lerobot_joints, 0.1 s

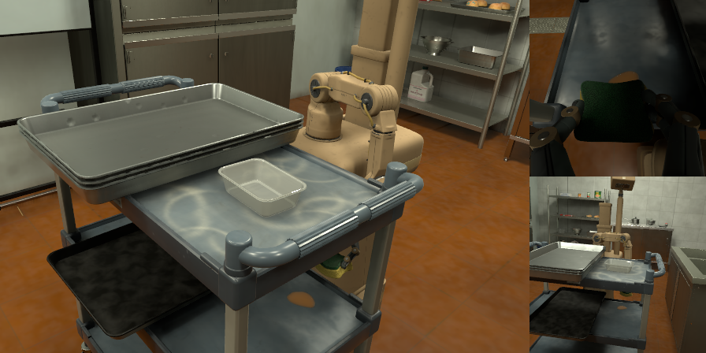R joints -73 75 100 90 -55 98, 309 276 639, 75 3 -66, 5 -100 0, 64, tips 0 -43 122, 10 33 123, -10 37 123. Torso joints 327. Camera 1107 862 1343, -61 -65 -45, -74 67 5
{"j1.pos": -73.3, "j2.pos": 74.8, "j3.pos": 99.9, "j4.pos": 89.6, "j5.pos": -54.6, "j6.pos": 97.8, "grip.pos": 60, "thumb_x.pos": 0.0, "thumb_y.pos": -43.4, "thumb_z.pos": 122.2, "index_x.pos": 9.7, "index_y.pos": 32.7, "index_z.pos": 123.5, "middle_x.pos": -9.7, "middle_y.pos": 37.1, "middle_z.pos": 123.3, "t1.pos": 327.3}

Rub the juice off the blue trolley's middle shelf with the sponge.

{"j1.pos": -65.0, "j2.pos": 80.0, "j3.pos": 92.4, "j4.pos": 83.2, "j5.pos": -52.5, "j6.pos": 94.7, "grip.pos": 46, "thumb_x.pos": 0.0, "thumb_y.pos": -36.4, "thumb_z.pos": 122.2, "index_x.pos": 9.7, "index_y.pos": 28.8, "index_z.pos": 123.5, "middle_x.pos": -9.7, "middle_y.pos": 30.1, "middle_z.pos": 123.3, "t1.pos": 327.3}
